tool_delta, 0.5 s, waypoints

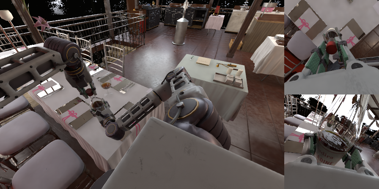R -268 526 500, -60 5 80, 79 -16 60, 68. L -255 357 436, -4 95 31, 88 -11 46, 29. Camera 681, 0 66 76, 100 0 0

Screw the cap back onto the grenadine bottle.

R502500499500501500490 L500500499500500500471
